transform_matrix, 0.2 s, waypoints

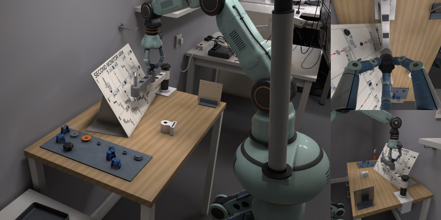R 536 -179 988, 0 -1 -100, -88 47 0, 29, tips 0 -20 145, 19 12 146, -21 13 146. Base. Camera -130 1076 1529, 37 -80 -48, -90 -44 5
matrix: -0.473 -0.881 -0.004 0.536 -0.881 0.473 -0.015 -0.179 0.015 -0.004 -1.000 0.988; gripper: 0.029; thumb: 0.000 -0.020 0.145; index: 0.019 0.012 0.146; middle: -0.021 0.013 0.146
base: 0.000 0.000 0.000

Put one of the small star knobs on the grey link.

matrix: -0.480 -0.877 0.003 0.535 -0.877 0.480 -0.009 -0.177 0.006 -0.007 -1.000 0.983; gripper: 0.014; thumb: 0.000 0.004 0.131; index: -0.014 -0.003 0.125; middle: 0.013 -0.004 0.123
